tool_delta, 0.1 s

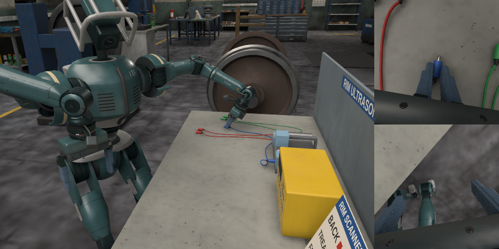R -266 430 702, 0 100 0, -71 0 -71, 110. L 198 617 1487, -44 88 19, 41 0 91, 13. Base. Camera 633, -1 38 93, 100 2 0

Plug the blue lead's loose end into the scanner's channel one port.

R500500500 L501495492500500500487 B500500500
